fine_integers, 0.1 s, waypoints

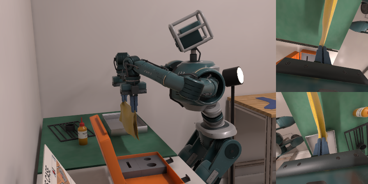R 421 35 201, 1 0 -100, 100 1 1, 2. L 420 267 201, 0 0 -100, -100 0 0, 2. Base. Camera 729 1754 569, -21 -96 -19, -97 22 -4
42051,3515,20080,22141,22253,87,217,41985,26656,20077,22236,-22169,-73,220,0,0,0

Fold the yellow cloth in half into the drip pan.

39345,-4351,20186,22162,22231,-43,109,39307,18818,20155,22148,-22305,-48,57,6,-25,-3
